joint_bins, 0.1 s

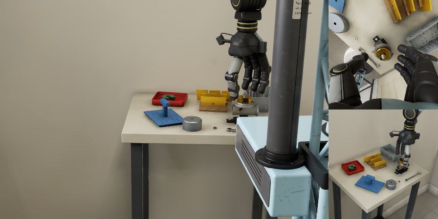R joints -9 25 3 116 -5 38 62, 632 109 967, 3 -2 -100, 69 -72 3, 82, tips 0 -54 176, 30 46 179, 0 51 178, -30 46 178. Torso joints 503. Camera -935 483 1426, 95 -8 -31, -8 -100 1

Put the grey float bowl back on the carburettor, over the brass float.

132 126 136 127 125 133 108 128 128 128 128 128 128 128 128 128 128 128 128 128 128
